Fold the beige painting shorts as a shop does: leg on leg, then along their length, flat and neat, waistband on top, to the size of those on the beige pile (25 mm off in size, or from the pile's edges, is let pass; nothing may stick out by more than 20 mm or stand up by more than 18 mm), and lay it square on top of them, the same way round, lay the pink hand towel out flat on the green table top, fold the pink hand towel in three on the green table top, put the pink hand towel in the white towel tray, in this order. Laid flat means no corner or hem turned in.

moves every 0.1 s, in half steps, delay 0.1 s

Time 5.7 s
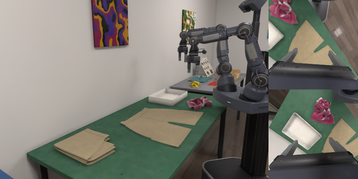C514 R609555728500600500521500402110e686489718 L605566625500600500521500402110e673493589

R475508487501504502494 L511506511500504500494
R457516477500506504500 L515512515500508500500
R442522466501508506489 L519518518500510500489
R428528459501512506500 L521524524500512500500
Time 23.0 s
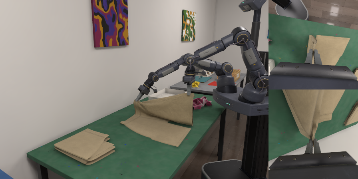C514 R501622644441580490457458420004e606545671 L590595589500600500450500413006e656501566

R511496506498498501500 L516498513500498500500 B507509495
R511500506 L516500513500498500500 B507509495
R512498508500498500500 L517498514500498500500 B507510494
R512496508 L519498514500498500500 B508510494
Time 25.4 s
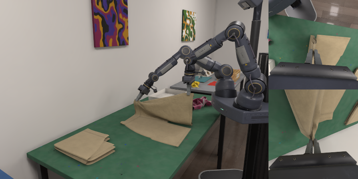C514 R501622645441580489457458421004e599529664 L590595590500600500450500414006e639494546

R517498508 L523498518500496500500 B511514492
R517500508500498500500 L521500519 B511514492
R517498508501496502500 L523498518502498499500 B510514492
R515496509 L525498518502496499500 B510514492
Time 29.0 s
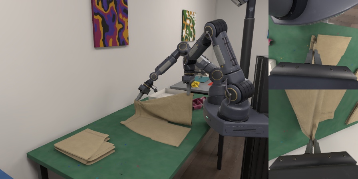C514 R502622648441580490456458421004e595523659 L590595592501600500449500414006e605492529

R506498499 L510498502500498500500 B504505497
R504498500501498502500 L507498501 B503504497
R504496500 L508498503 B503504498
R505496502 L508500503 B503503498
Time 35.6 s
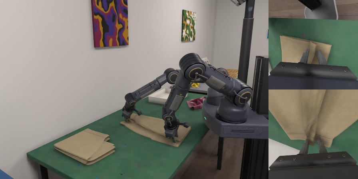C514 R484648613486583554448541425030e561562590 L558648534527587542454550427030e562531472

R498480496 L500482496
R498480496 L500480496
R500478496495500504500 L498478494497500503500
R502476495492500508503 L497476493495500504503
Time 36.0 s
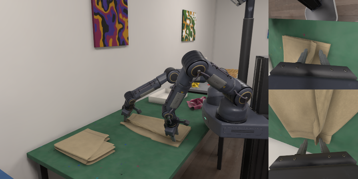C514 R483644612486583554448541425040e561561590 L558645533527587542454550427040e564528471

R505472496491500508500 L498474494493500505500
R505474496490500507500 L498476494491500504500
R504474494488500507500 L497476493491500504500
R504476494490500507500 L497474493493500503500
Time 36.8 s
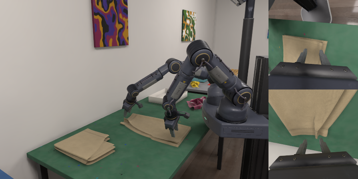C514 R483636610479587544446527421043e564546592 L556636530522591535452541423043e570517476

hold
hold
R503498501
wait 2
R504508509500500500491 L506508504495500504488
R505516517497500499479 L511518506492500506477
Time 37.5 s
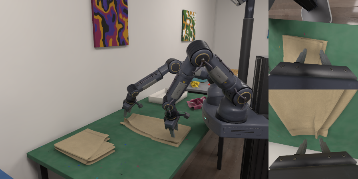C514 R483636610479587544446527421043e564546592 L556637530523591535452541423046e570517476

R507522521 L515520509492502506500
R505520517498498501468 L515520509492500506465
R506520519 L514522507490500507500
R504518520498500501477 L512520508490500507467
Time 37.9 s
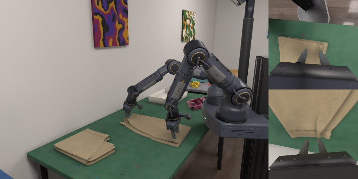C514 R484641614479588543446527420023e563547594 L559641531519594529450535421033e567517482

R506520519 L514518507492500506500
R504518514497500499500 L513518505492500506500
R497514499 L505516496
R490508482 L496510486
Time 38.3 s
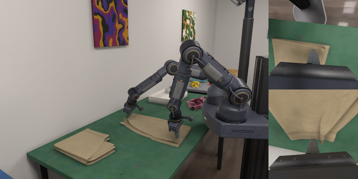C514 R484645617480588542446526420000e562549597 L561646532515596522449527418000e564516492

R486504473 L491508478501500502500
R486504473 L491508478
R484504474 L492508482
R486504473 L494506485
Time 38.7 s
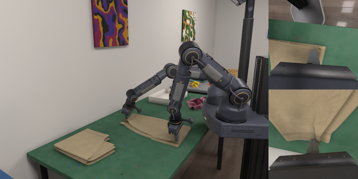C514 R481647613480589542446526420000e561555595 L559648529514597522448526418000e564518490

R486504473 L492506486
R487504475 L494506487
R494502487 L497502493
hold
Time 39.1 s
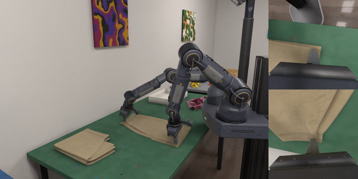C514 R478648607480589542446526420000e561563592 L558650525514597522448526419000e563520487

R503498501
L503500501
hold
R501500502
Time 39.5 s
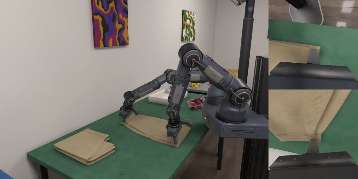C514 R478648606480589542446526420000e561563592 L557650525514597522448526419000e563520487

R502502504 L503502501
R503504503
R502504504 L503502501
R502504504 L503502503
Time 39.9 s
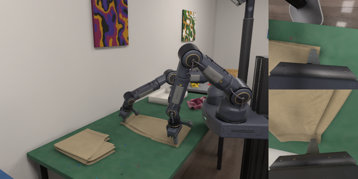C514 R477649607480589542446526420000e561564592 L557650525514597522448526419000e563520487

R502502504 L503504503
R502502504
R502504504 L501502502
R502504504 L501502502
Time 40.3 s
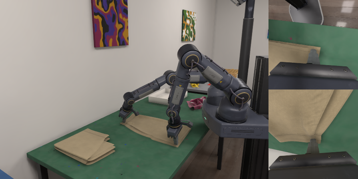C514 R477650607480589542446526420000e560566593 L558651525514597522448526418000e562521487

R502504506 L503504501
hold
L501502502
hold
hold
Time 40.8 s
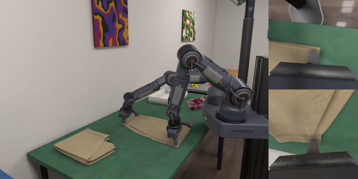C514 R477651607480589542446525420000e560567593 L558652525514597522448526418000e562522487

R506488499500500500510 L501488502500500500510
R509474496500500500511 L498474501500500500511
R512458493500496500500 L497458499
R516448491499492498516 L494448496499500503511
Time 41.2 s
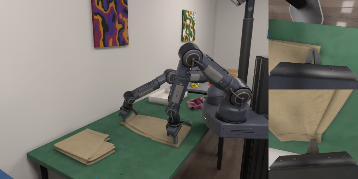C514 R478647607480589542446526419000e561563593 L557648525514597522448526418011e563520487

R519444494497484497500 L488442498499500507500
R523448497492476497509 L486440502498500512504
R526448500491472495500 L482438503498498512500
R528450505493472494504 L481442502498498512504
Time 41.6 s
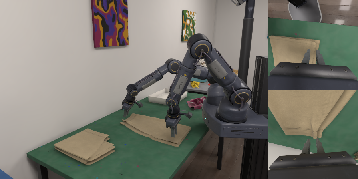C514 R482636606476590535459523412020e563546594 L554636525508597521447522418020e572510486

R529452507491472495500 L479444502498498512500
R532456513491472493505 L478444505498498512505
R535458515492470492500 L475446507498500512500
R537460519493472494504 L473450507498500512504
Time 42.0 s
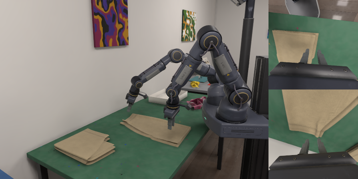C514 R488626607474593524480519404029e568531602 L549623525499598520446516417029e582502485

R538460523491472495500 L471450508498498512500
R539464529491472495504 L470452511500498511504
R540468533491472495500 L466458512500498511500
R544472536491472493504 L464462513498500512504
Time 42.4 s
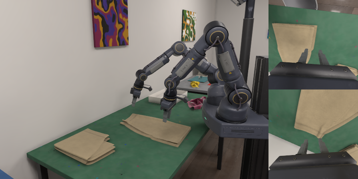C514 R496618613473595513502514401037e575520614 L542613527491598519446511417037e589497486

R548474540492472492500 L461464515498500512500
R548476545493472494505 L461470517498498512505
R548480547491470495500 L460476517498498512500
R551484552491472495503 L458480518498498512503
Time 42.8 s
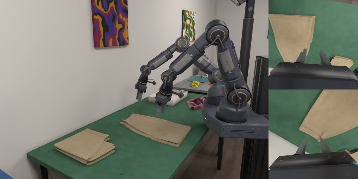C514 R504614620475597503521509403046e584514628 L534607530484597518446506416046e591496487

R547490549493474494500 L461486517498500510500
R542494543494478496500 L465490515499500509500
R535496535496484495500 L472494512499500507500
R524498525497488497500 L482496508500498504500
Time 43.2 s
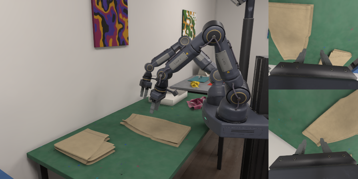C514 R515611632480598493541502409049e592512641 L525604534476596517446501416049e589496491

R512498512
R506498504 L501500502501500502500
L502500499
hold
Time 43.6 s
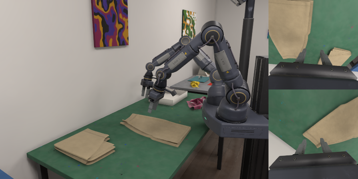C514 R517611635481598491545500411049e595512645 L523604535474595516447500415049e588496492

hold
hold
R501500497
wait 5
R504498500 B501501500
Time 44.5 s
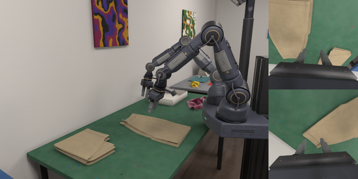C514 R517611635481598491545500411049e594512644 L523604535474595516447500415049e588496492

R507498501 B503502500
R508498503 B503502500
R508498503 B503502501
R512498503 B504502501
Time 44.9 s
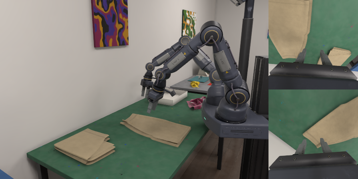C514 R517611635481598491545500410049e594512644 L521604534474595516447500415049e587496492

R515498504 B505503500
R514500507 B506504500
R514498507 B506504501
R518498506 B507504501
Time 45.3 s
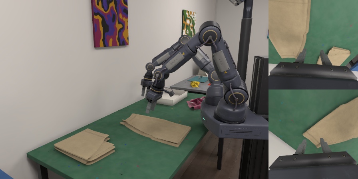C514 R517611635481598491545501411049e594511644 L519604533474595516447500415049e585497491

R520498507 B507504501
R519498509 B508505501
R521498508 B509505501
R521498508 B509505500
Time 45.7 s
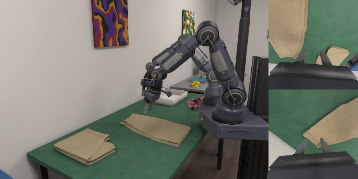C514 R517611635481598491545501411049e593509643 L516604531474595516447500415049e581497489

R522500510500502500500 B509506501
R525498513 B510507501
R526498510 B511507501
R526498510 B511507501
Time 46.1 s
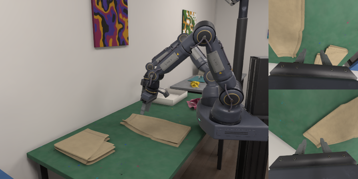C514 R517611635481598491544501410049e591507642 L511604529474595516447500415049e577497487

R527498512 B511507501
R529498512 B512507501
R532498513 B513507501
R530500513 B513508502
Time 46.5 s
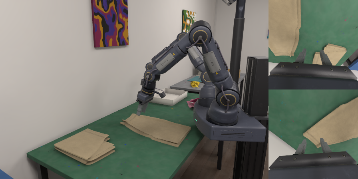C514 R517611635481598491545501411049e590506641 L506603526474595516447500415049e572497484

R532500514 B513508502
R530498515500502500500 B513508501
R533498516 B514509501
R533498516 B514509501
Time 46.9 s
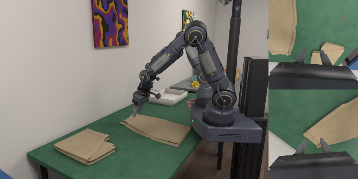C514 R516611635481598491545500410049e588504639 L500604523474595516448500415049e566497481

R534498514 B515509502
R533498516 B514509502
R536498517 B515509501
R535498515 B514509501
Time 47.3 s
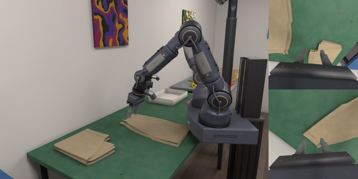C514 R516611636481598491545500411049e586502636 L493604519474595516448500414049e559497478

R535498515 B515509502
R538500517500502500500 B515509502
R533500516 B515509501
R535498515 B515509501
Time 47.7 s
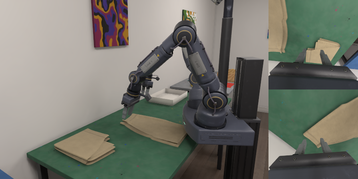C514 R516611636481598491544500410049e584500634 L486604515474595516449500414049e553497474

R535496515 B515509501
R535498515 B514509502
R533500516 B514509502
R535500515 B515509502
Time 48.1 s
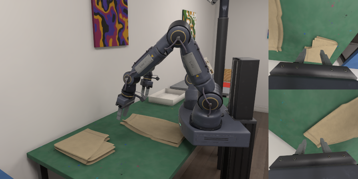C514 R516611636481598491545500411049e582498630 L479604512474595516449500414049e546497471

R535498515500502500500 B515509501
R532498514 B514509501
R532498514 B514508501
R532498514 B513508501
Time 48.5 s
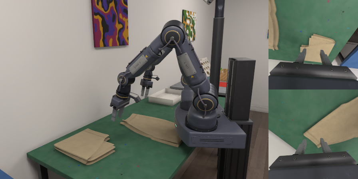C514 R516611636481598491544500410049e579497626 L473604508474595516449500414049e540497468

R530500515 B513508501
R532498514 B513508502
R530498513 B513508502
R527498512 B512508501
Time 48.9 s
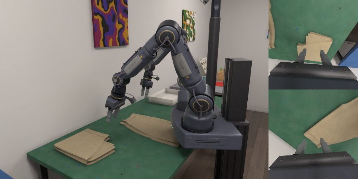C514 R516611636480598491545500411049e576496622 L467604505474595515450500414049e534497464

R529498512502502499500 B512507501
R529498512 B511507501
R527500512 B511507501
R524498511 B510506501
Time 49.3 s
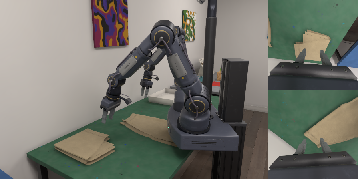C514 R516611636481598491544501410049e573495618 L461604502474595515450500413049e529497462

R522498510 B510506501
R522498510 B509506501
R521498508 B509505501
R520498507 B508505501
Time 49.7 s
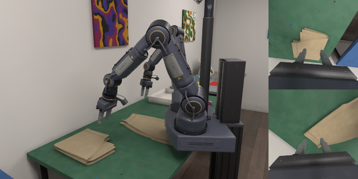C514 R515611636481598491545501411049e570494615 L457604499474595515450500413049e524497459

R521500508 B508505501
R518500506 B507504501
R516498506500502500500 B507504500
R516498506 B506504500
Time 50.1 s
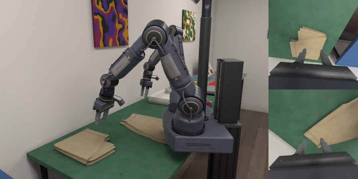C514 R515611636481598491545501411049e568494613 L454604497473595515451500413049e521497457

R513498505 B505503500
R512498503 B504502501
R511500504 B504502501
R507500501 B503502500
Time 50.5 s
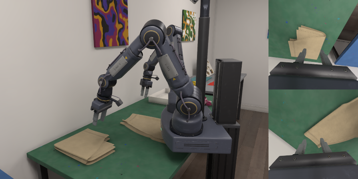C514 R515611637481598491544501410049e566493611 L451604496473595515451500413049e518497456

R506498499 B502502500
R507498501
B501501500
hold
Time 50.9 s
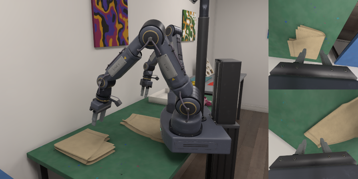C514 R515611637481598491544501410049e565493610 L451604495473595515451500413049e517497455

hold
hold
R501500497500498500500 L505498511500504500500
R499502498502496499500 L506498524501510502500
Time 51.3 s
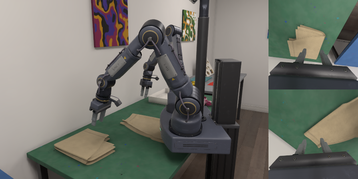C514 R515611637481598491544501410049e565493610 L450604495474595515450500413049e517497455

R495504498503494497500 L507500541503516501500
R494504496503492497500 L510502554503520501500
R492506497503490497500 L511502565503526501500
R492508497505490496500 L513502575503530503500
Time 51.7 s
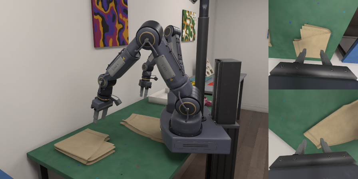C514 R514612636484598492549501413049e564494611 L452604506475595520439501421049e515497457

R492510497504490494500 L515504576503530503500
R492512497504488494500 L517506575503530501500
R492512497505488496500 L516508574504528500500
R491512495505490496500 L517508575505528502500
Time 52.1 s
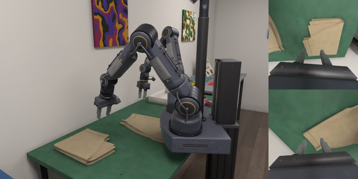C514 R512615636488599494556501417049e561496613 L454605522479594527423501436049e510500462

R491514495504490494500 L519510575503530503500
R489514496504488494500 L520510572503530503500
R489514496505488496500 L519512575505530502500
R492516497505488496500 L520514572505530502500
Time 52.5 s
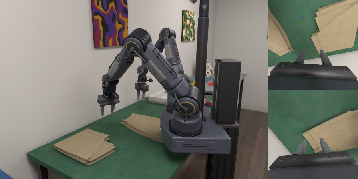C514 R509619635493600496563501423049e557498616 L458608539485593534411502455049e504504468

R492516497504490494500 L521514569503530501500
R491516495504490494500 L524514570503530501500
R492516497505488496500 L524516570503530503500
R492518497505488496500 L525516568503530503500
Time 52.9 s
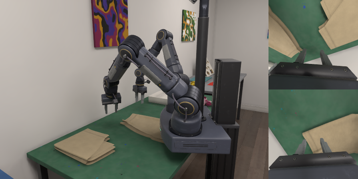C514 R507623635497600499570501428049e552500618 L462611555492592538403502476049e497511475

R492518497505488496500 L527516567505530502500
R491518495504488494500 L527518567505530502500
R489516496504490494500 L527520567503528501500
R490518498505490496500 L528522566503528501500
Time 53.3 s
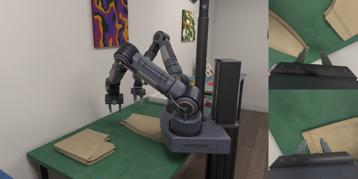C514 R505627634501600502576500435049e547503620 L467616570500591542400500499049e491519483

R492520497504490498500 L530526565504530500500
R494522496504492498500 L529530564504528500500
R491524495504492498500 L529538564504528498500
R489524496504490498500 L530546565504528498500
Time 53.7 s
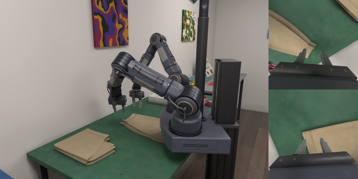C514 R503632634503600505580500440049e541506621 L473622585509590542402500521049e487529493

R490526498503490497500 L530552565504528500500
R490526498503492497500 L531552563504526500500
R492524497504492498500 L531550556504524498500
R494522496504492498500 L527544547502522499500
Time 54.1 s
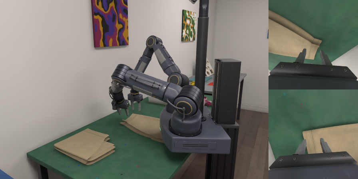C514 R500637634505600507584500445049e535510622 L479632598518589542408500538049e485545505

R497516497 L519532535503516501500
R497510499502496499500 L516522526503512501500
R499504498 L507510512
hold
